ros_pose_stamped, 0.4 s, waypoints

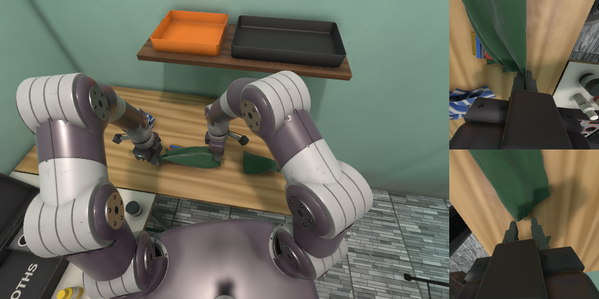R 417 -27 823, 1 0 -100, 96 -27 1, 30. L 418 218 814, -1 0 -100, -95 33 1, 7. Base. Head -6 56. Camera 13 -6 1460, 55 -6 -83, -10 -100 0
right_pose: {position: {x: 0.4172, y: -0.0266, z: 0.8227}, orientation: {x: 0.795, y: 0.606, z: 0.004, w: 0.002}}
right_gripper: {position: 0.0303}
left_pose: {position: {x: 0.4181, y: 0.2182, z: 0.8142}, orientation: {x: 0.581, y: -0.814, z: -0.003, w: 0.003}}
left_gripper: {position: 0.0066}
base: {forward: 0.0000, left: 0.0000, turn_left: 0.000}
head: {pan: -0.099, tilt: 0.980}

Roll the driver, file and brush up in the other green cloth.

right_pose: {position: {x: 0.4199, y: -0.0256, z: 0.8221}, orientation: {x: 0.807, y: 0.590, z: 0.005, w: 0.000}}
left_pose: {position: {x: 0.4181, y: 0.2177, z: 0.8096}, orientation: {x: 0.580, y: -0.814, z: -0.004, w: 0.003}}
left_gripper: {position: 0.0062}
base: {forward: 0.0000, left: 0.0001, turn_left: 0.000}
head: {pan: -0.097, tilt: 0.979}
